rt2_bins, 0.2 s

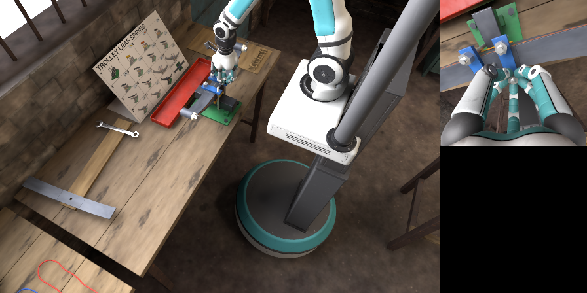R 436 -16 1017, 0 0 -100, -95 -33 0, 15, tips 0 -16 146, 14 -5 145, 9 12 146, -9 13 146, -15 -5 146. Base. Camera 30 793 1923, 25 -47 -85, -88 -47 0

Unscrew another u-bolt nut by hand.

0 128 128 128 128 128 184 255 128 130 127 126 129 127 127 127 128 129 126 127 130 129 127 128 128 128
